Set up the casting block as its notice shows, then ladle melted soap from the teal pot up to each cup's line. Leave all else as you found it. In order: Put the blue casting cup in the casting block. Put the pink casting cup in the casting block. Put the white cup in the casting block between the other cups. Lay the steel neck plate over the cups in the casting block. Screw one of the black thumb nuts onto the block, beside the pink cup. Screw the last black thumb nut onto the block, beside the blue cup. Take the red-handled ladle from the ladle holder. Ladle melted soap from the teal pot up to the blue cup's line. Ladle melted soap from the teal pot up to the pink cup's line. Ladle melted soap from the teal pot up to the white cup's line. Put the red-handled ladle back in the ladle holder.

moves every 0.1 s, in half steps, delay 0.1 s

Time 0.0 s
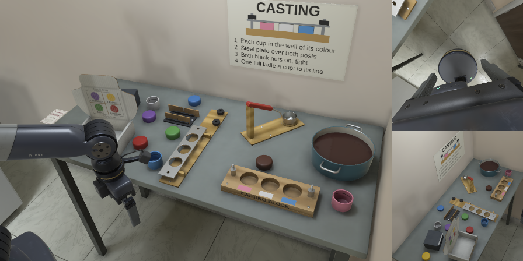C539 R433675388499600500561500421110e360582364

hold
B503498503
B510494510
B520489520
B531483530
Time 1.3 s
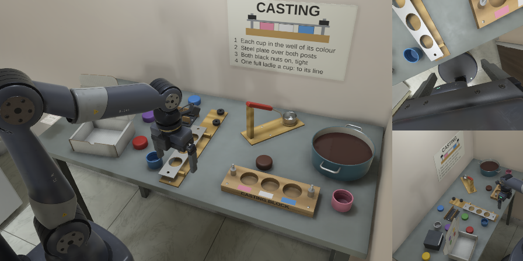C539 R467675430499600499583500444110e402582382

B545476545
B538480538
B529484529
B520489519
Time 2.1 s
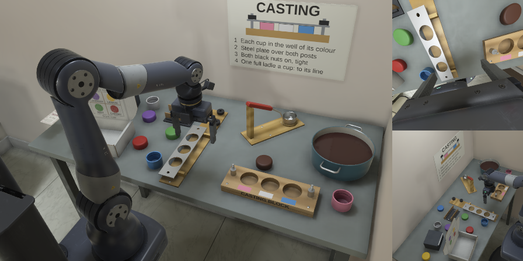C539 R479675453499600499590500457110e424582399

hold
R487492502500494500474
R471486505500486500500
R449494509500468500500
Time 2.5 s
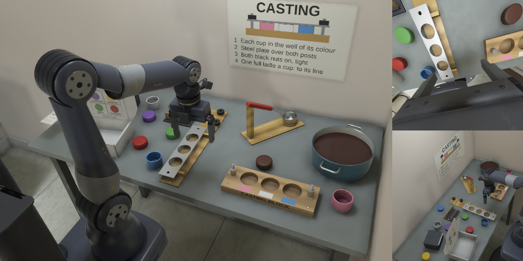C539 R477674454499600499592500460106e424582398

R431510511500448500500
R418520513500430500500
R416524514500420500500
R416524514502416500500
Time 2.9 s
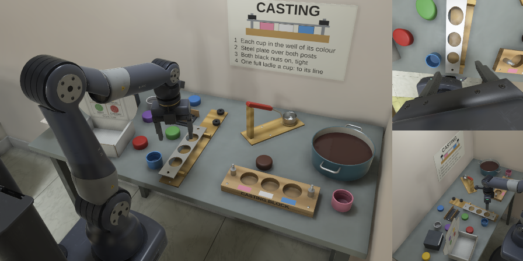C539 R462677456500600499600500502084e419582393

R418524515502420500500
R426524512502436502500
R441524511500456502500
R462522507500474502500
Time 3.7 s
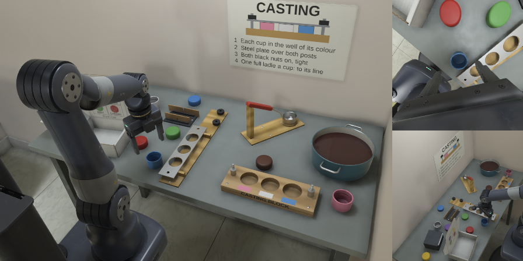C539 R440686460500600500579500561084e418582391

hold
hold
R502514500
R504532501
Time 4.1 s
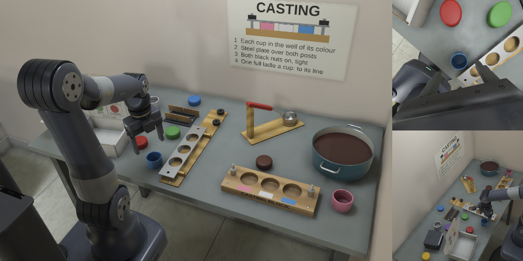C539 R440686460500600500579500561084e419582392

R506548503
R506554503
R504550501
R502544498
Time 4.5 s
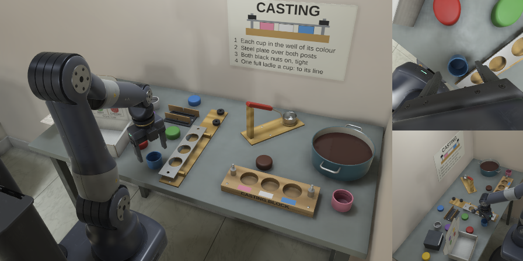C539 R441696461500600500579500561084e421582399

R502532500
R500520500
R500510500
R500504500
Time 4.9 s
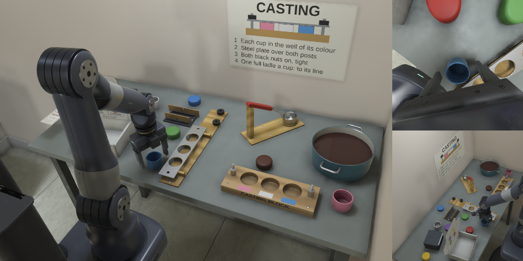C539 R441703461500600500579500561084e423582405

hold
hold
R502500498500500500460
R502500498500500500460
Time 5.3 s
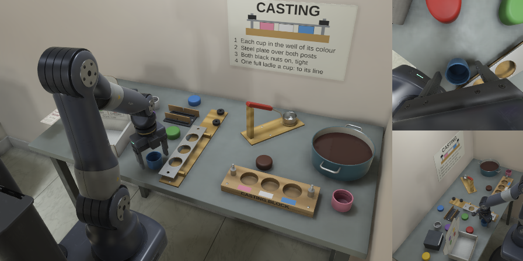C539 R441703461500600500579500561079e423583405

R500500500500500500464
hold
hold
hold
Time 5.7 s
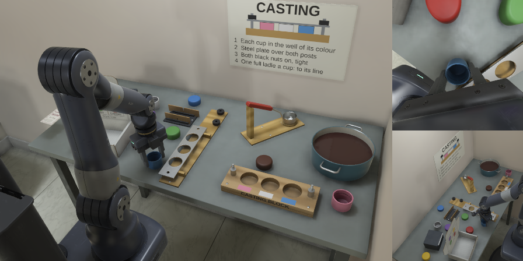C539 R441703461500600500579500561051e423583405

R500500498
hold
hold
R503480496
R509456494500500502496
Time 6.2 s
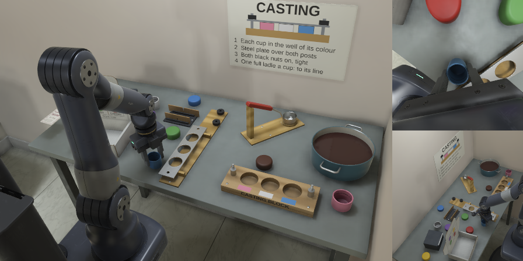C539 R441702460500600500579500561045e423582404

R533438486500500500509
R557432476500500500500
R577438468
R591454461
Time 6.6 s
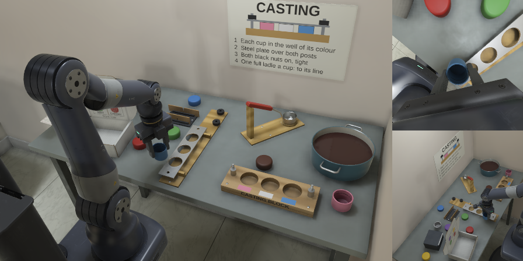C539 R450689457499600500579500561047e420582396

R600466458498500498509
R604474457
R604484457
R604488457
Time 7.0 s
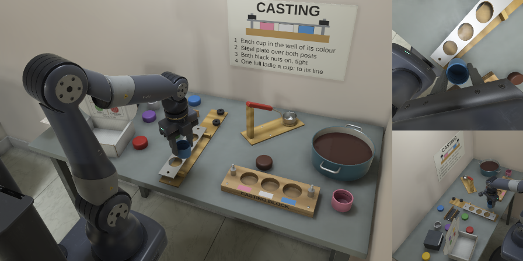C539 R471682448499600500579500561048e420582394

R604490457
R606492455
R606494455498500498500
R604494457
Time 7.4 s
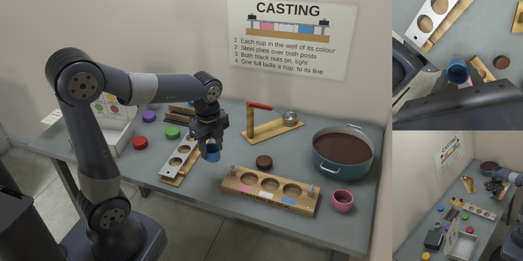C539 R494680439499600500579500561047e428582399

R604494457
R604494457
R604494457
R604494457
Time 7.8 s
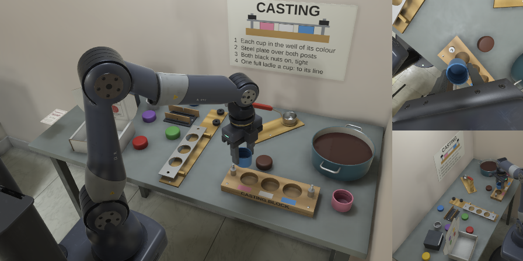C539 R519679428500600500579500561047e445586402

R604496457
R602498459
R591506463
R575516468
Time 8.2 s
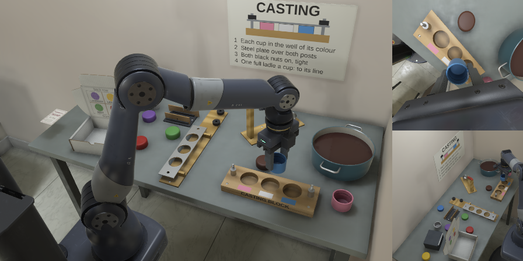C539 R538678420499600500579500561047e458591403

R549520479
R524520490
R509514498
R502508498
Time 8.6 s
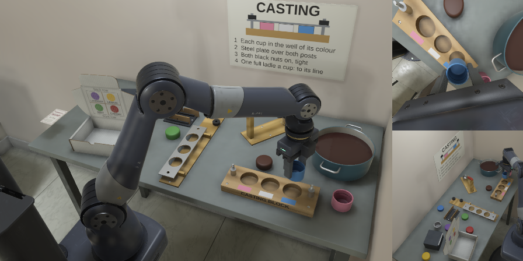C539 R548683416500600500579500561047e468596402

R498502500
hold
hold
hold
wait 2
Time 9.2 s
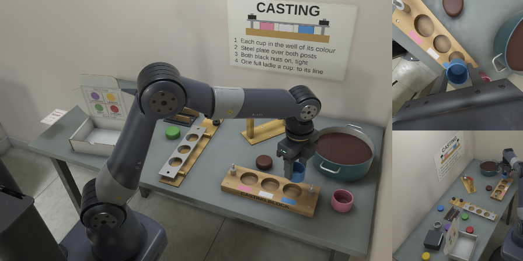C539 R548683416500600500579500561047e469597402

R498498500
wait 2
R496516501
R494536501500500502500
R494552499
R498558500
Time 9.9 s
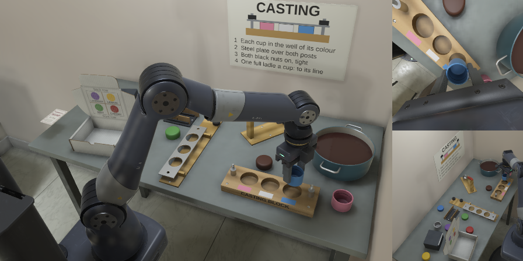C539 R547689416499600500579501561047e469597402

R498550500
R498540500
R500528500
R500520500
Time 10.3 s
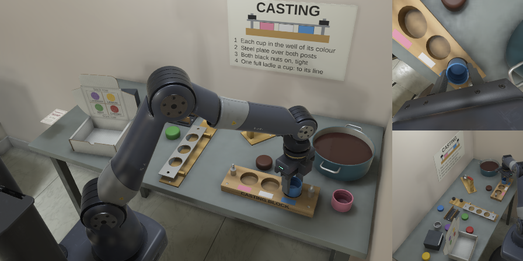C539 R547700416499600500579501561047e474600403

R498514500
R498508500
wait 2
R498500500500500500519
hold
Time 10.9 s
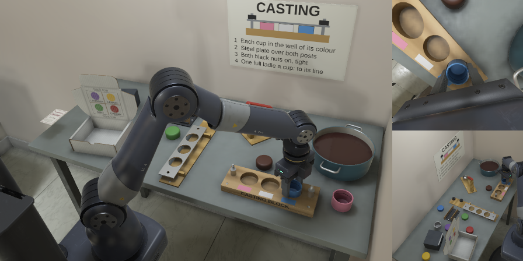C539 R547702416499600500579501561047e474601403

hold
R500500500
hold
hold
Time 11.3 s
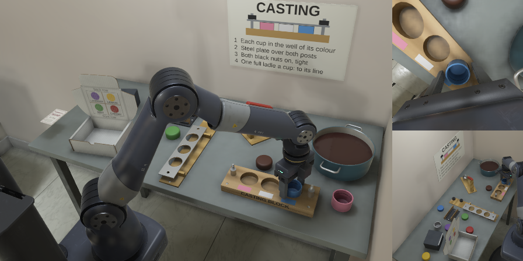C539 R547702416499600500579501561066e474601403

hold
hold
R498480500
R500462498500504500500
R507454495502518500500
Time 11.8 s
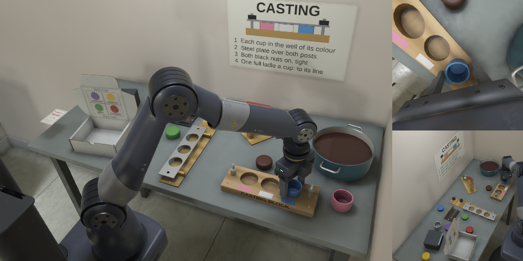C539 R547699416499600500579501561066e474601403

R518456493506538503512
R531464490509562504500
R539476487511578504500
R540486485512586502500
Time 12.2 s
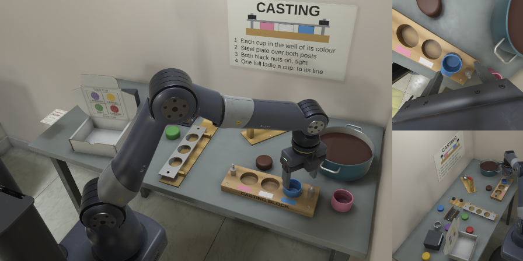C539 R552691415498600505596500529078e474600401

R541490488512588500500
R539494487513586496500
R539496487513588494500
R539494487513588494500
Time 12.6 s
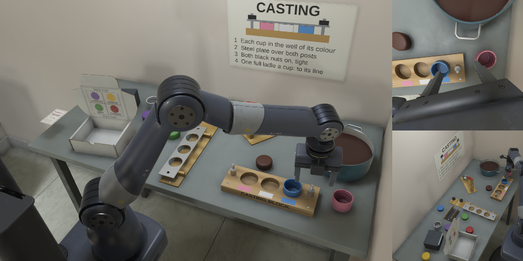C539 R561689412505599514593500464078e478603398

R542494484512588492500
R544496482508588489500
R547498480506586489500
R544500482506572491500
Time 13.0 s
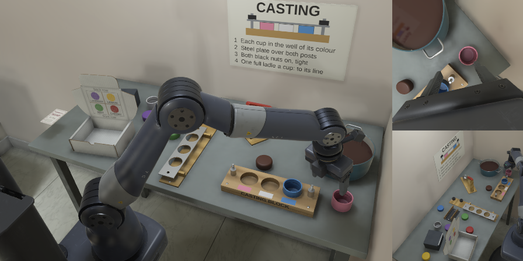C539 R571689408521597512551500414078e478603397

R540502481504558491500
R529506487501538494500
R516508493500520498500
R507508495500510498500
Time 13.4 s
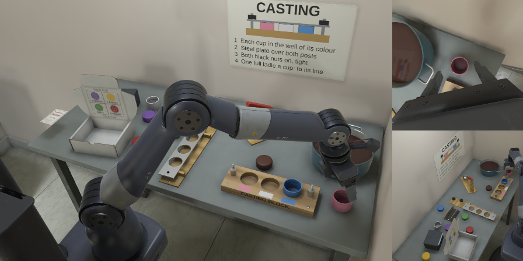C539 R579690405528596504516500401078e481606397

R502504498
R498502500
hold
R498498500
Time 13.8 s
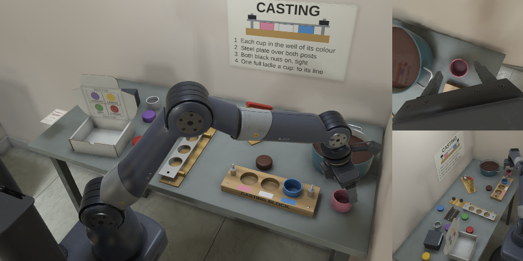C539 R579691405529596504513500401078e482607397

hold
R498502500
R498514500
R500530500
R500540500
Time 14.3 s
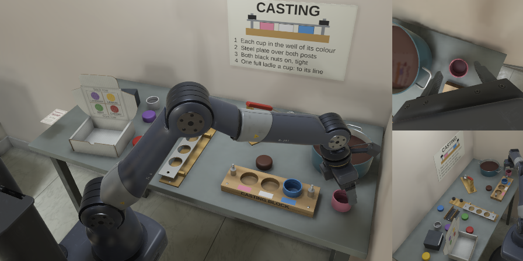C539 R579693404529596504513500401078e482607397

R498542500
R498534500
R500520500
R498512500
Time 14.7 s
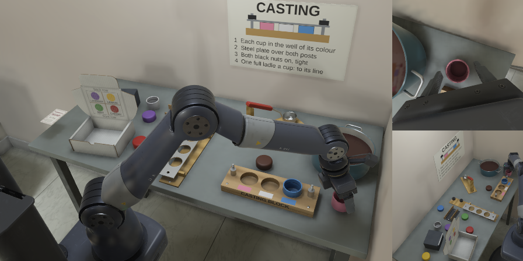C539 R579702404529596504513500401078e485610397

R498506500
hold
hold
hold
R498500502500500500465
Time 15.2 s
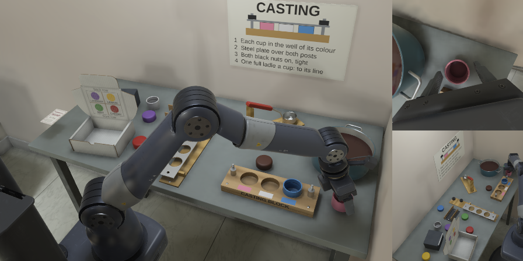C539 R579703404529596504513500401078e485610397

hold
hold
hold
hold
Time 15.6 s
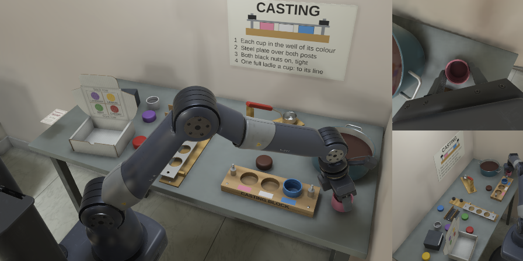C539 R579703405529596504513500401053e485610397

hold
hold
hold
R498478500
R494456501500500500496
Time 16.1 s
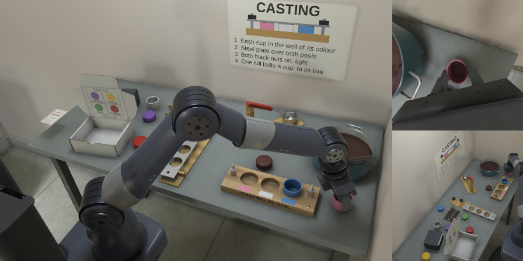C539 R579703405529596504513500401046e485610397

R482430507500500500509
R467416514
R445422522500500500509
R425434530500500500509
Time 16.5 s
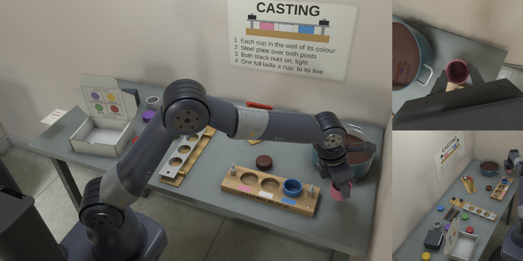C539 R576690406529596504513500401049e479604398

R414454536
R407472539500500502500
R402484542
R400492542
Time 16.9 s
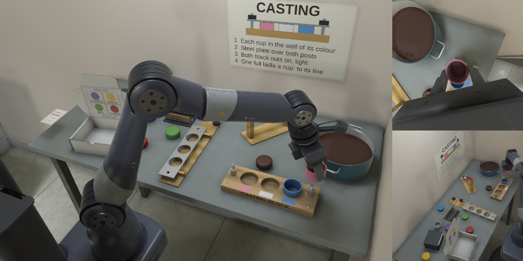C539 R558679414529596504513500401049e462593400

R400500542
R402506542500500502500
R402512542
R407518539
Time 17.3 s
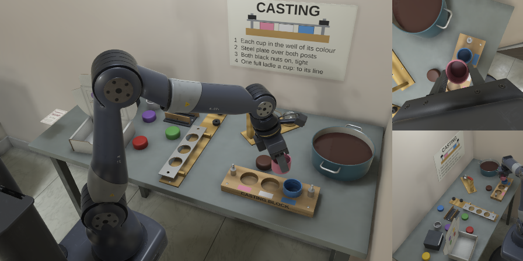C539 R537679423529596503513499401049e446586401

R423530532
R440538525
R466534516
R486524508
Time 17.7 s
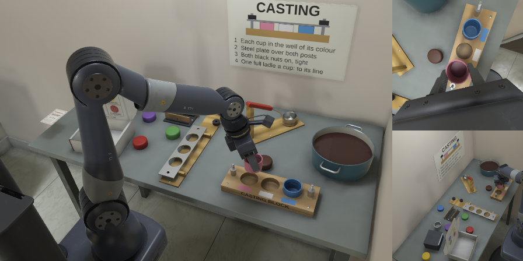C539 R520685430529596503513499401049e436584400

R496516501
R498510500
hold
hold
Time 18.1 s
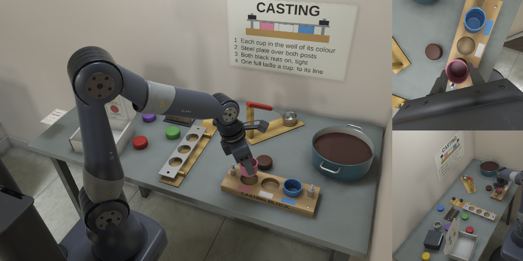C539 R518689431528596503513499401049e437584401

hold
hold
hold
R502500498
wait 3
R502516500
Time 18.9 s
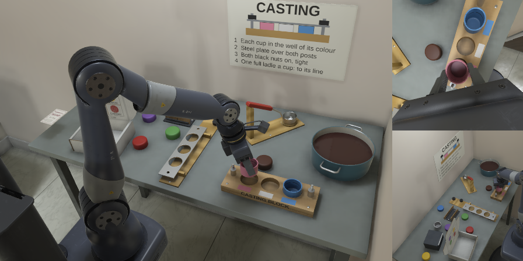C539 R518689431528596503513499401049e438584401

R502534500502500498500
R502540500
R500538498
R500530498
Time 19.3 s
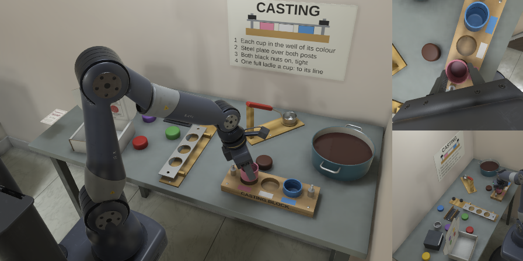C539 R518696431529596504513500401049e442585403

R498522500
R498514500
R500508500
hold
